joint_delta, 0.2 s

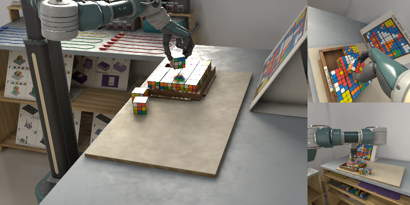R joints 87 51 -95 121 64 -54 36, 485 -50 120, 0 -1 -100, 75 67 -1, 38, tips 15 21 124, 23 73 125, 6 73 126, -10 42 56, -22 42 51. Torso joints 640. Base. Camera 942 -1360 657, -35 82 -46, 93 36 -6

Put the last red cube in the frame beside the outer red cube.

R501485498480647554253485t501512498i499494499m500494498r500500500l500500500 B500500500
